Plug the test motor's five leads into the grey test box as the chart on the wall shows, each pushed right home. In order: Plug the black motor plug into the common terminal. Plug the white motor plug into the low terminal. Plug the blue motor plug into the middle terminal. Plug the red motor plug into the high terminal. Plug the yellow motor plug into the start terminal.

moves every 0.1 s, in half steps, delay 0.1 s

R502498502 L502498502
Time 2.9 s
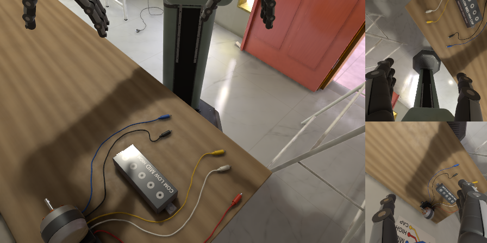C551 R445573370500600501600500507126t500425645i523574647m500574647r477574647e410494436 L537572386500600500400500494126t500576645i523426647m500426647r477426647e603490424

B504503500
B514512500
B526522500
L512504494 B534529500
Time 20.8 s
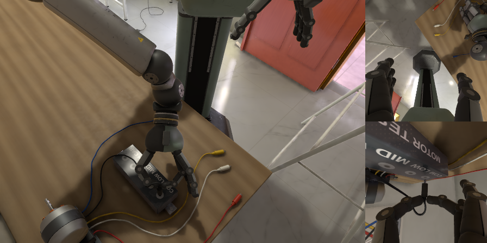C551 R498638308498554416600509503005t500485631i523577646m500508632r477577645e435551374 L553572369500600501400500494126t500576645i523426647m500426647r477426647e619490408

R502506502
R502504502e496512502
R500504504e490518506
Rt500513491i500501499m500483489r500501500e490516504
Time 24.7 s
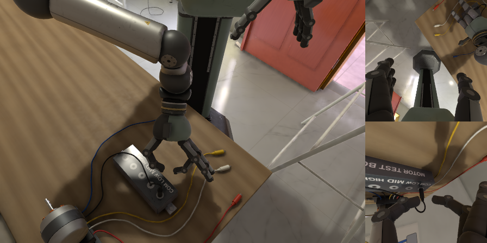C551 R503637319498579438595483475021t500480629i523602630m500518631r477602629e436558373 L553572369500600501400500494126t500576645i523426647m500426647r477426647e619490408

R530494502532528468500
R532494500532526468500
R532496502532526470500
R532500506532526470500
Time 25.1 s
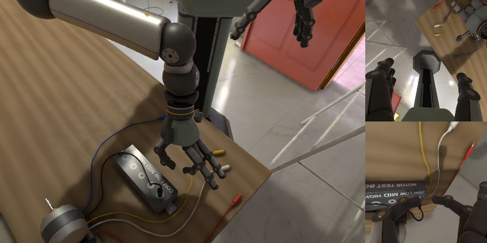C551 R510636319507591459582471451021t500480629i523602629m500518631r477602629e438559372 L553572369500600501400500494126t500576645i523426647m500426647r477426647e619490408

R532502508532526470500
R532506510532526468500
R530510512530528468500
R530512516530528470500
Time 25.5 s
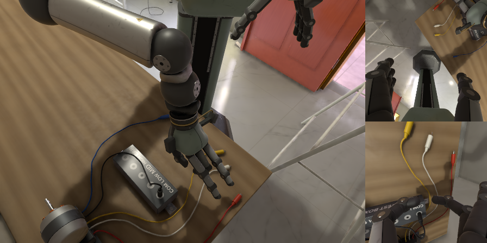C551 R517637321522595479562469428021t500480629i523602629m500518631r477602629e438563372 L553572369500600501400500494126t500576645i523426647m500426647r477426647e619490408

R532514518530526470500
R532518520532526470500
R532520520532526470500e494532508
R534522524532528468500
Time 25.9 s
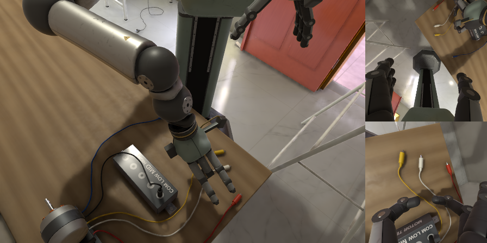C551 R524641325540591495540477411021t500480629i523602629m500518631r477602629e437570374 L553572369500600501400500494126t500576645i523426647m500426647r477426647e619490408

R532520524528524472500
R528518524520518478500
R522514518512512486500
R512506510506506494500
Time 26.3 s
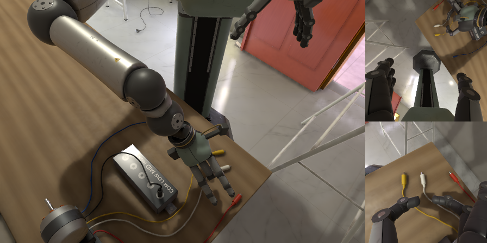C551 R531645330556583503522489403021t500480629i523602629m500518631r477602629e435578376 L553572369500600501400500494126t500576645i523426647m500426647r477426647e619490408

hold
hold
hold
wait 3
R516508502
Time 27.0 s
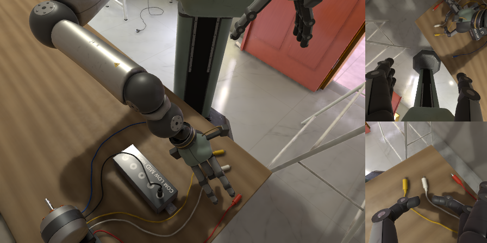C551 R532646331558582504520491402021t500480629i523602629m500518631r477602629e435578376 L553572369500600501400500494126t500576645i523426647m500426647r477426647e619490408

R530516502
R534524504
R530530504498500500500
R518530504
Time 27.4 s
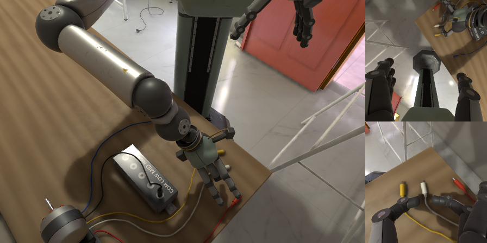C551 R538650331558582504520491403021t500480629i523602629m500518631r477602629e440582375 L553572369500600501400500494126t500576645i523426647m500426647r477426647e619490408

R506528502
R502522502
R500514502
R500506502
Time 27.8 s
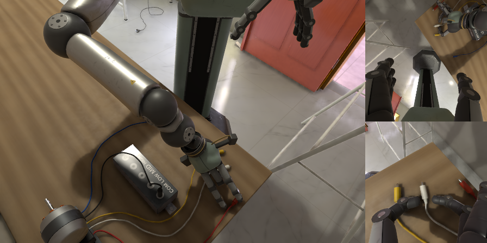C551 R539656331558582504520490403021t500480629i523602629m500518631r477602629e441584375 L553572369500600501400500494126t500576645i523426647m500426647r477426647e619490408

hold
hold
hold
Rt500503501m500496500
R502500502t500504500m500495500
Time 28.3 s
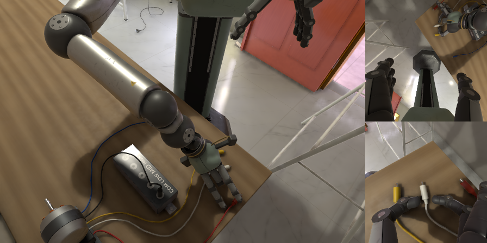C551 R539656331558582504520490403019t500480629i523602629m500518631r477602629e441584375 L553572369500600501400500494126t500576645i523426647m500426647r477426647e619490408

Rt500504500m500495500
Rt500504500m500495500
Rm500495500
Rt500503501m500495500
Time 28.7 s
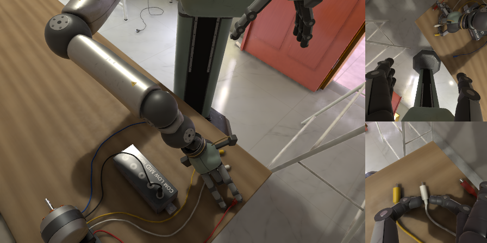C551 R540656331558582503520490403009t500485628i523602629m500512631r477602629e441584375 L553572369500600501400500494126t500576645i523426647m500426647r477426647e619490408

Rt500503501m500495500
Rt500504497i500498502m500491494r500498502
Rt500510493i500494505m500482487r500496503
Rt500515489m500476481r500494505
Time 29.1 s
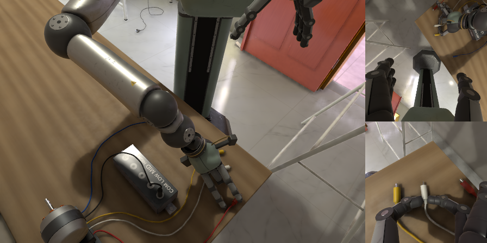C551 R539656331558582503520490403006t500485629i523601631m500510631r477601630e441584375 L553572369500600501400500494126t500576645i523426647m500426647r477426647e619490408

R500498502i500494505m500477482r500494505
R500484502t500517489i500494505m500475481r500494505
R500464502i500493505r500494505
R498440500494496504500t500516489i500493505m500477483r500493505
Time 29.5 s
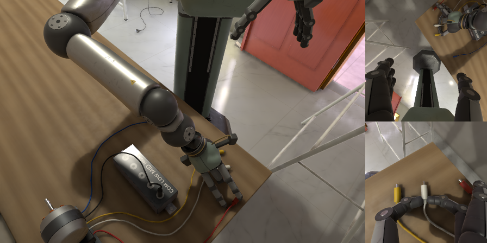C551 R539652331558582503520490403006t500486629i523593637m500509631r477595635e440583375 L553572369500600501400500494126t500576645i523426647m500426647r477426647e619490408

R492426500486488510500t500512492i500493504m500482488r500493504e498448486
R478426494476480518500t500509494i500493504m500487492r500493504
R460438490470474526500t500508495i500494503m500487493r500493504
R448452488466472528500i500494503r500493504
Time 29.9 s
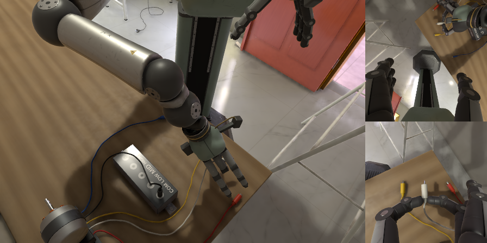C551 R534638329547588496535477409006t500485629i523585642m500509631r477587640e439571373 L553572369500600501400500494126t500576645i523426647m500426647r477426647e619490408

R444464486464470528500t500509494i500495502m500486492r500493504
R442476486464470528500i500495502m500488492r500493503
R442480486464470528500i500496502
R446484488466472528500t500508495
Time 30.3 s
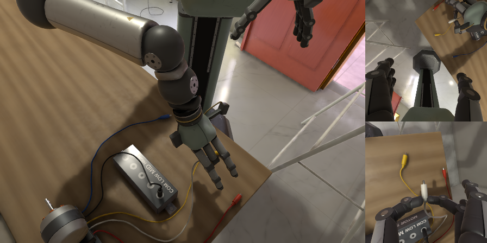C551 R519632325529593478562464431006t500486629i523578645m500509631r477578645e434563374 L553572369500600501400500494126t500576645i523426647m500426647r477426647e619490408

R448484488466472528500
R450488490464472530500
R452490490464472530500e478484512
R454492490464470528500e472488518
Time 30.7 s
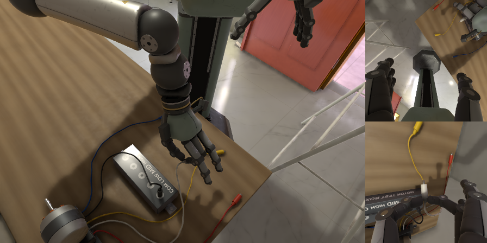C551 R508630322517589458582464456006t500486629i523577645m500509631r477577645e429559377 L553572369500600501400500494126t500576645i523426647m500426647r477426647e619490408

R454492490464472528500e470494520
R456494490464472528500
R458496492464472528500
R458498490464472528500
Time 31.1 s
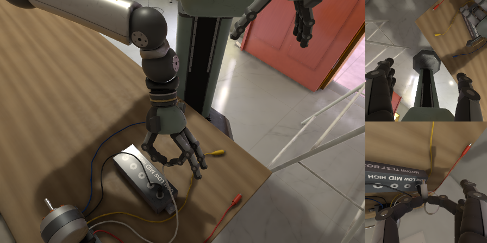C551 R500629319511579440594472481006t500486629i523577645m500509631r477577645e422558383 L553572369500600501400500494126t500576645i523426647m500426647r477426647e619490408

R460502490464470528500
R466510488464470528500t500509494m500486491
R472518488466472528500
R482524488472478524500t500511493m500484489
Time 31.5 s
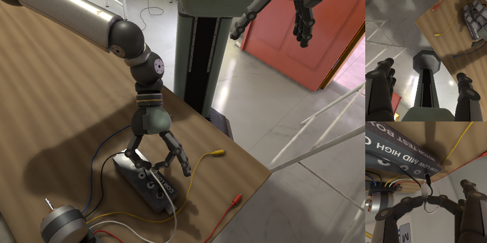C551 R492632315512562423599493510006t500486629i523577645m500509631r477577645e412564393 L553572369500600501400500494126t500576645i523426647m500426647r477426647e619490408

R494526492478484518500t500512492m500481487
R500516496488490510500t500514491m500479485
Rt500515490m500477483
Rt500512492i500499500m500481487r500499501
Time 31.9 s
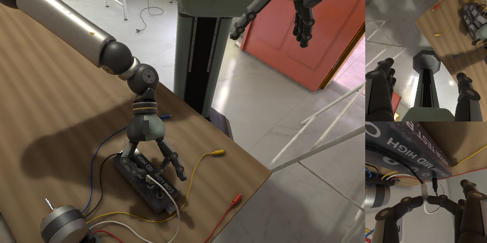C551 R491635314513557419599500516006t500486629i523577645m500509631r477577645e410567397 L553572369500600501400500494126t500576645i523426647m500426647r477426647e619490408

R504498502498500498500t500509494i500497501m500487491r500497502
Ri500499500m500487492r500498501
Rt500508495r500499500
Ri500501499r500501499
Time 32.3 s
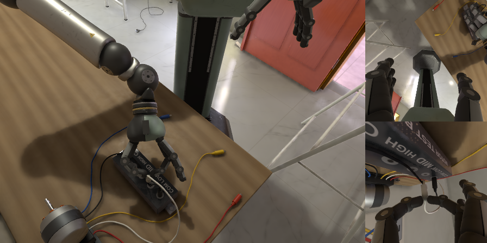C551 R491635314513556419599500516006t500486629i523576645m500509631r477576645e409567397 L553572369500600501400500494126t500576645i523426647m500426647r477426647e619490408

hold
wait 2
R506504504490498498500
R508510506482498496500
R504512506482500496500t500509494i500501500m500486491r500501500e502534506
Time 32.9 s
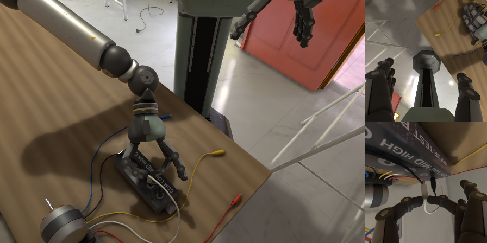C551 R492636314515550415599499517006t500486629i523576645m500509631r477577645e409570398 L553572369500600501400500494126t500576645i523426647m500426647r477426647e619490408

R502508504486502498500t500511493m500484489e504532504
R502508502t500512492m500481487
R502508502t500509494i500499501m500486491r500499501
R502506502m500487492
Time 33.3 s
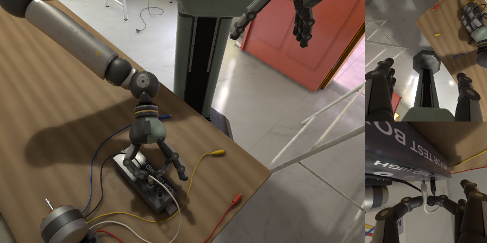C551 R493638314515546412599499516006t500486629i523577645m500509631r477577645e410574398 L553572369500600501400500494126t500576645i523426647m500426647r477426647e619490408

R502504502
R500504502i500501500m500486491
R500506502t500511493m500484489r500501499
Rt500512492m500481487
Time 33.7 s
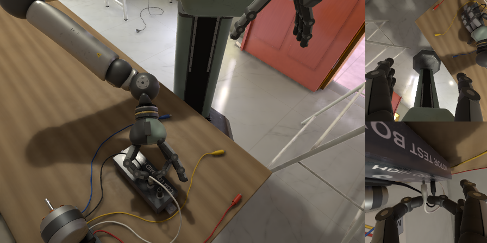C551 R493638314515545412599499516006t500486629i523578645m500510631r477577645e410575398 L553572369500600501400500494126t500576645i523426647m500426647r477426647e619490408

Rt500514491m500479485
Rt500515490m500477483
Rt500517488m500475480
R502504504
